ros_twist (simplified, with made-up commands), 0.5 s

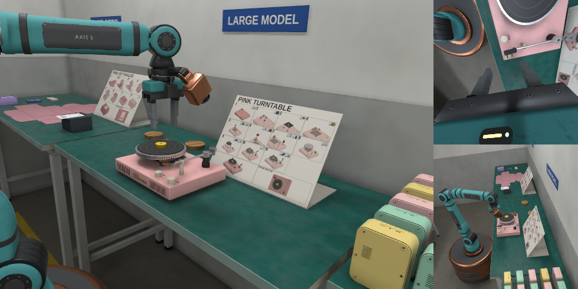R 447 153 232, 0 0 -100, 72 70 0, 60. Base. Camera 579 -756 460, 2 95 -30, 100 -1 3

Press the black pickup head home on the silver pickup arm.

finished: true
